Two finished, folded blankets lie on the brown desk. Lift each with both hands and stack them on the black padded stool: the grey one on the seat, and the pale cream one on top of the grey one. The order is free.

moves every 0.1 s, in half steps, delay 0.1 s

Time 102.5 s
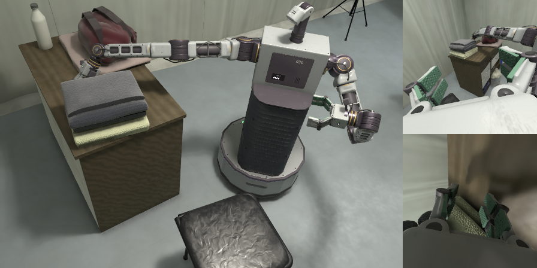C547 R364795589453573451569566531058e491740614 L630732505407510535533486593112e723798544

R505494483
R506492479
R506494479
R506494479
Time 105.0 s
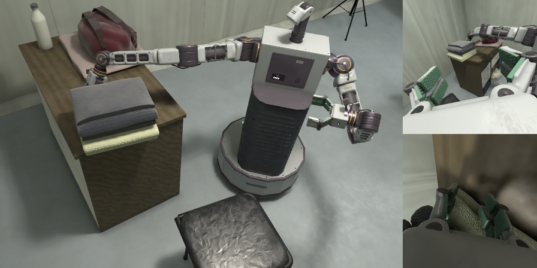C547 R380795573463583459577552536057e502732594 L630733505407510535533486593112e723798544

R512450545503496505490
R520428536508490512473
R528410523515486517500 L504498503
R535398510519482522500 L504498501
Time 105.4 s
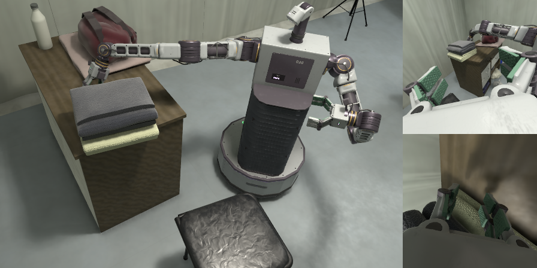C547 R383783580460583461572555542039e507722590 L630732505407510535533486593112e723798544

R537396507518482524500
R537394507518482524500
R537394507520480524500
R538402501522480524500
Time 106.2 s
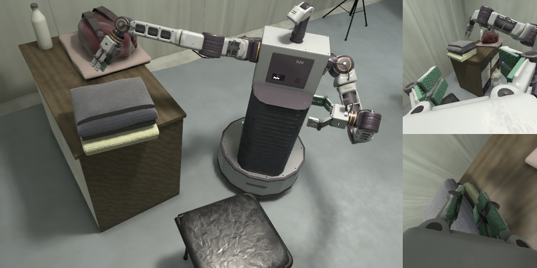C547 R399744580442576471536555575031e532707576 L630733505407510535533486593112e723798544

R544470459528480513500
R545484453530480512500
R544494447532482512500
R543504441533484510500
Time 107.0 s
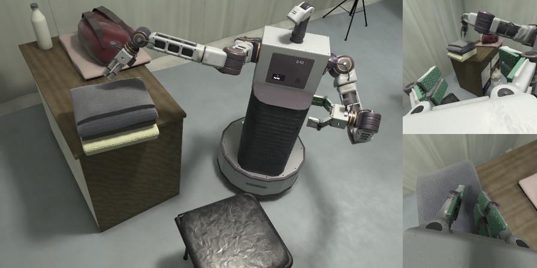C547 R417742557435575489505518598031e554719560 L630733505407510535533486593112e723798544

R534504437532484512500
R529502438530484512500
R527500440530484512500
R523498439530482512500
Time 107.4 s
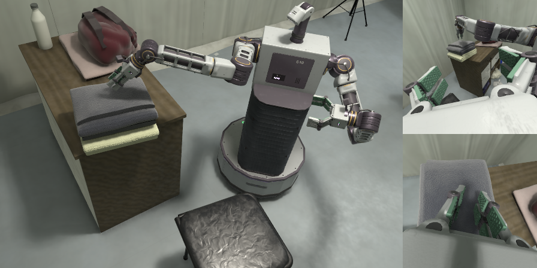C547 R423743543430571499492494600031e561728556 L630733505407510535533486593112e723798544

R521498439530482512500
R519496438530484513500
R517494438530484513500
R515494440530482513500
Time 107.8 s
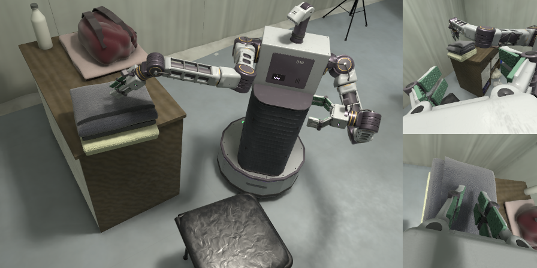C547 R428743529423564505482470594031e565735554 L630733505407510535533486593112e723798544

R512492441530482515500
R511492441530482515500
R509490439530482515500
R509490439530482515500
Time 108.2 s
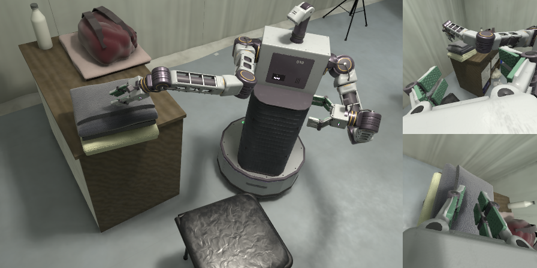C547 R430742516416553508475448581031e565741553 L630733505407510535533486593112e723798544

R511490441528482515500
R511492441528482515500
R509492441530482515500
R504500444530482515500
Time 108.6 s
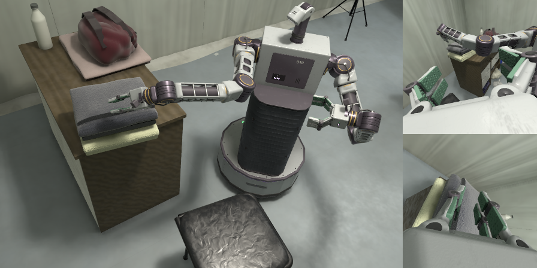C547 R432741502410542507472428564031e564746553 L630733505407510535533486593112e723798544

R499508447528482513500
R495524450528480513500
R487536459530480513500
R477558468530480512500
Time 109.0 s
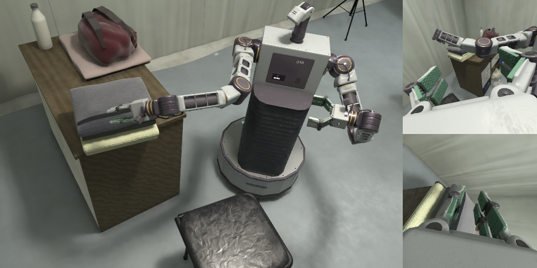C547 R432745491405532503473414543031e560752554 L630733505407510535533486593112e723798544

R470574474529480509500
R464586485525480507500
R461592493524482504500
R457594501522484504500
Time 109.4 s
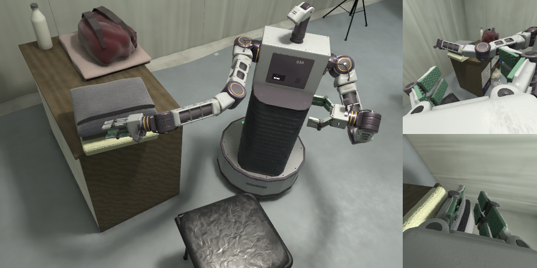C547 R425762485403526496474405520031e553761556 L630733505407510535533486593112e723798544

R457594502520484504500
R459592503518484503500
R463586502518486501500
R469572503516488501500
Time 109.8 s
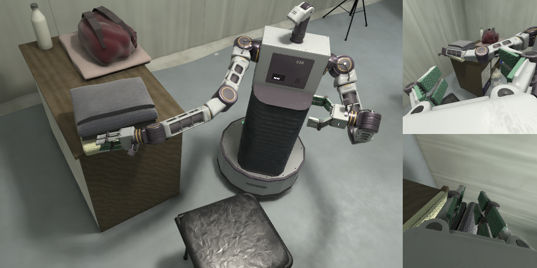C547 R415783485404524489475403502031e544769560 L630733505407510535533486593112e723798544

R475558504514490502500
R481542503510492502500
R487528502506494501500
R495512503
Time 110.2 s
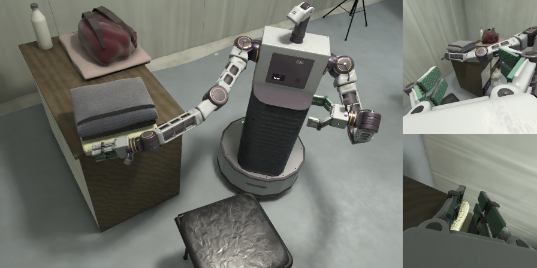C547 R410795484404524485477403491031e535772565 L630733505407510535533486593112e723798544

hold
hold
hold
hold
hold
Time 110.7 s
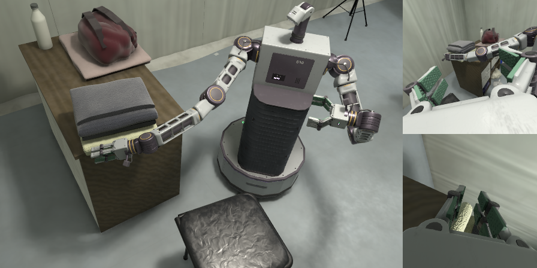C547 R409797484404525484477403491031e535772565 L630733505407510535533486593112e723798544

R505490507
hold
hold
hold
R500496510500502500500
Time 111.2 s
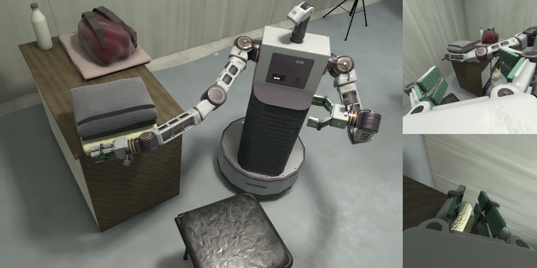C547 R409796485404525484477403491031e536773565 L630733505407510535533486593112e723798544

R497496516502504500500
R494494521502504502500
R494494523500504502500
R494496523500506500500
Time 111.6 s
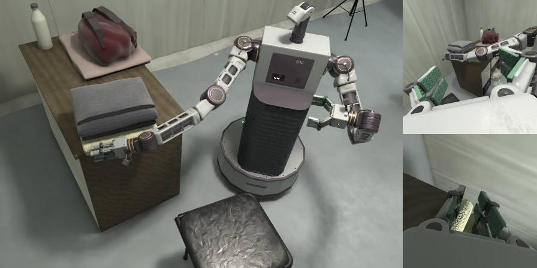C547 R408797487404524487477403490031e536773565 L630733505407510535533486593112e723798544

R494496523502506500500
R492494525502506502500
R494494523502506502500
R492494525502506500500 L502496502
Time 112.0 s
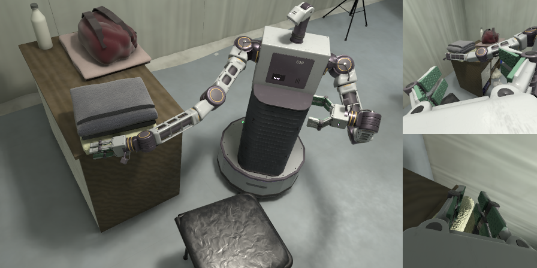C547 R406797491403523491477403491031e534774566 L630733505407510535533486593112e723798544

R489494528500508500500
R483494536500510498500
R480492541502512498500
R479492547502514498500
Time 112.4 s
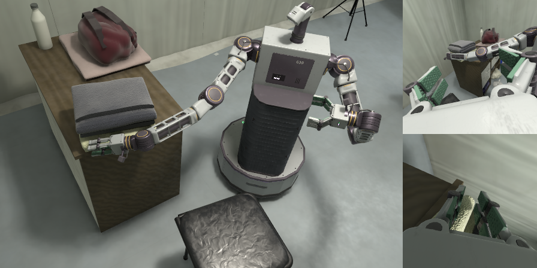C547 R403797496403524496476403491031e531773567 L630733505407510535533486593112e723798544

R481494551500516498500
R480494557500516498500
R481492562503518496500
R483492564503518496500
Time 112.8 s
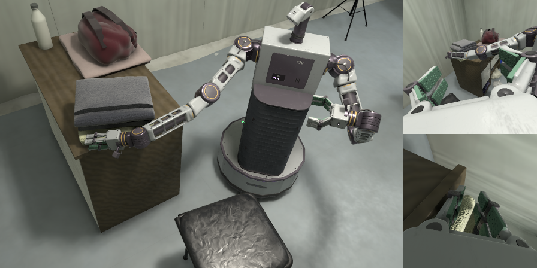C547 R397797505404526506474404494031e527771570 L630733505407510535533486593112e723798544

R485492562501518496500
R487494563501518496500
R488492565503518496500
R493494564503518496500
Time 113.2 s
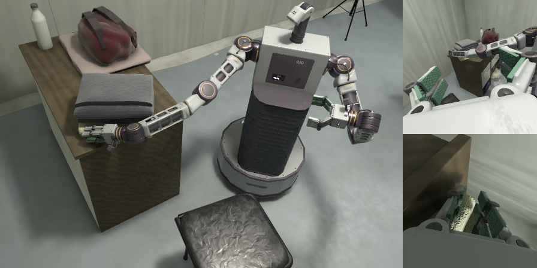C547 R393797516406528518471404496031e524771571 L630733505407510535533486593112e723798544

R495492562501518496500
R496492556501516496500
R499492553503514496500
R500492547502514498500
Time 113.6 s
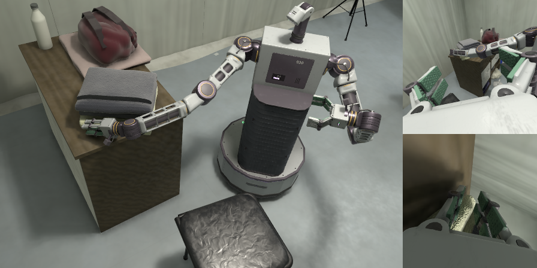C547 R391797527409530528468405499031e524771572 L630733505407510535533486593112e723798544

R503494539500512498500
R504494533500510498500
R505494527
R504492521500504498500
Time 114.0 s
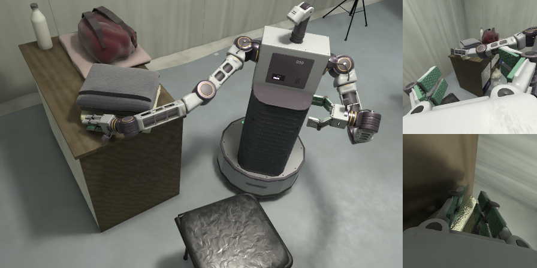C547 R390797533412531535467406501031e524771572 L630733505407510535533486593112e723798544

hold
hold
R505494505502502500500
hold
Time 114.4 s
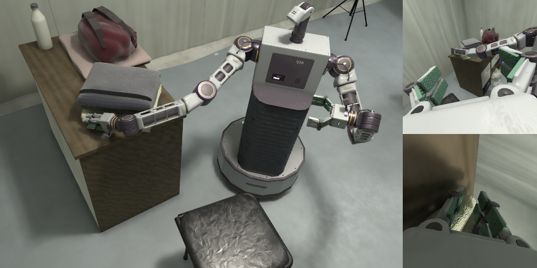C547 R390797535412532535466406502031e524771572 L630733505407510535533486593112e723798544

R505494507
R507494507
R510494514500504498500
R515494521501508496500
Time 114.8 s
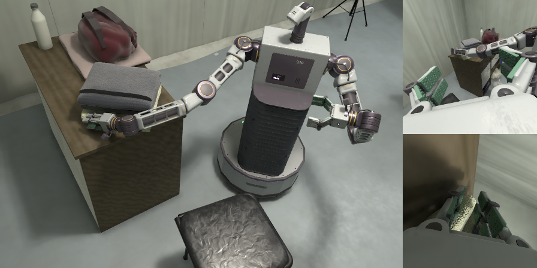C547 R390797535412532536466406501031e524771571 L630733505407510535533486593112e723798544

R519492528501510494500
R525492531501510494500
R529492534501512492500
R530494536501514492500
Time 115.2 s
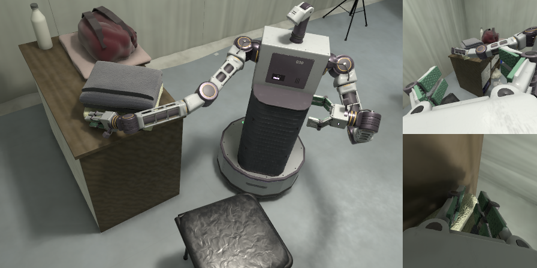C547 R394797540416535541463407503031e529772569 L630733505407510535533486593112e723798544

R529494540502514490500
R531494540500514490500
R529492540500510490500
R528492535500508490500
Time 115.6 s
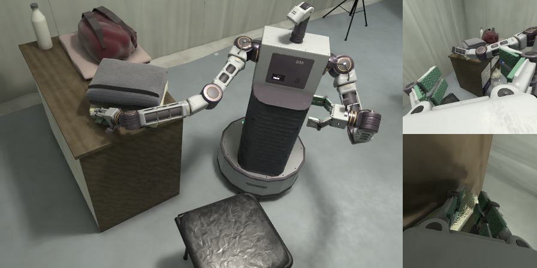C547 R399796547422540548457410507031e534772565 L630733505407510535533486593112e723798544

R525494531502506490500
R522494526501506492500e512490492
R519494522501504494500
R515492517501504494500
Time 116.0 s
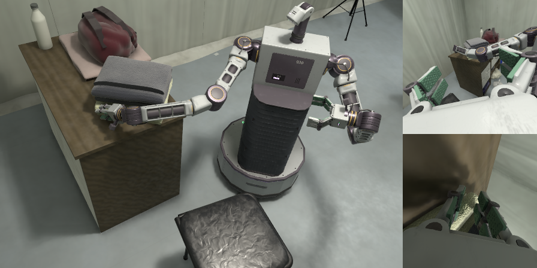C547 R403796552426545550452412508031e539770563 L630733505407510535533486593112e723798544

R512494514
hold
hold
hold
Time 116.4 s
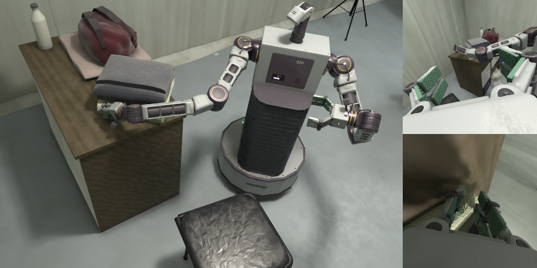C547 R404796554428546551451413509031e539770562 L630733505407510535533486593112e723798543

hold
R501484492
R500472480
R497458471496502499500
R494446466488504500539
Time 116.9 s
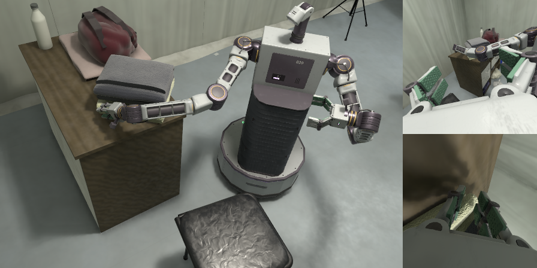C547 R403793551428546551451413509031e536767563 L630733505407510535533486593112e723798543

R488436474480506500500
R486432485472510499500
R485432493466512498500 L502498502
R487430496464510500500
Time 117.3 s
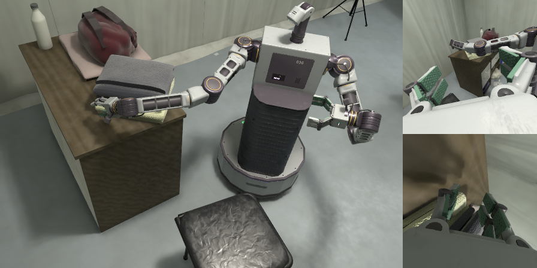C547 R400780546431555547452417526069e528754566 L630733505407510535533486593112e723798544

R486432498464510500500
R486434500465512500500
R484440507465514500500
R481446515465514500500
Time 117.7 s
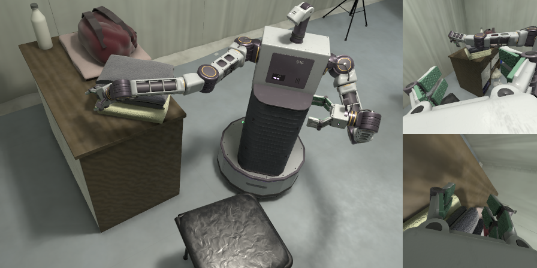C547 R397767545435566537455427551070e522742570 L630733505407510535533486593112e723798544

R479456527465514500500
R477464537467516500500
R477474547468518498500
R474482554468518498500
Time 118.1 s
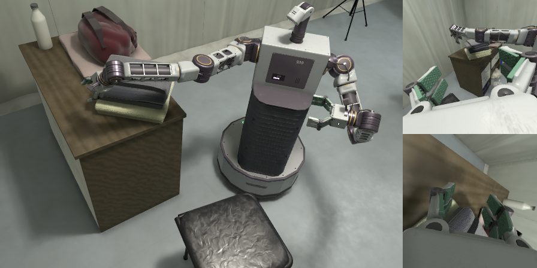C547 R391759551439575527462443572070e516734576 L630733505407510535533486593112e723798544

R472490566470520499500
R471496570472522499500
R471498574470522497500
R471500574470522497500
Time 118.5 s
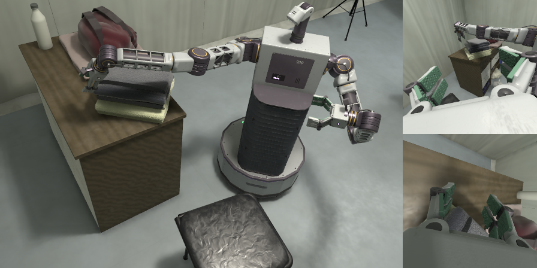C547 R385758564444581519474461588070e511730583 L630733505407510535533486593112e723798544

R473498574470522499500
R473498572470522499500
R473500574472520497500
R473506574472520497500
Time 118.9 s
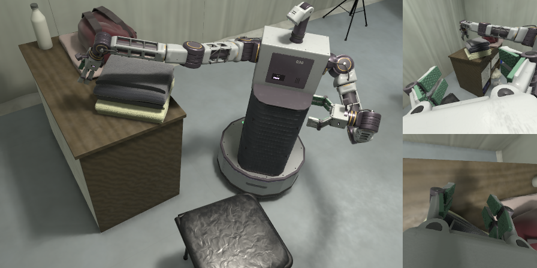C547 R378759580449585509489483598070e504727592 L630733505407510535533486593112e723798544

R479518571470520495500
R486528569469520490500
R492542568470518487500
R501556565472514485500
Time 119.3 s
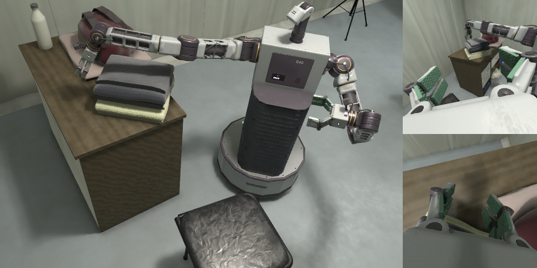C547 R373764595454589497503505600070e498727603 L630733505407510535533486593112e723798544

R510566559475512483500
R515570551475510481500
R515564543478508484500
R514554535482506487500
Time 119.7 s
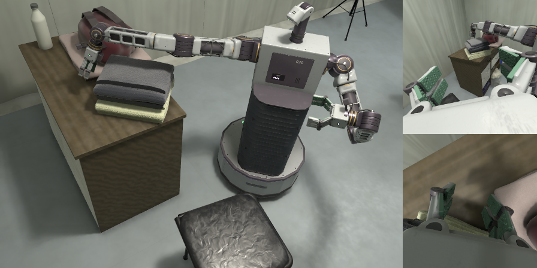C547 R374779607465592483513523596070e494730611 L630733505407510535533486593112e723798544

R512538524488504490500
R509526518491502492500
R506510509
hold
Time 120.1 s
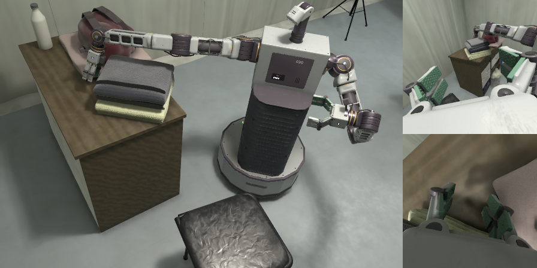C547 R375788611471593476518530594070e492732614 L630733505407510535533486593112e723798544

R504494501500500500500
hold
hold
hold
R502498500
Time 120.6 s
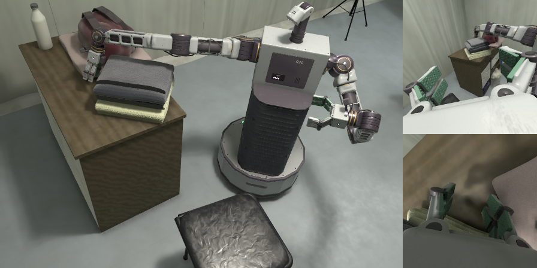C547 R376788612471593476518530594070e492732615 L630733505407510535533486593112e723798544

hold
R502498500
hold
hold
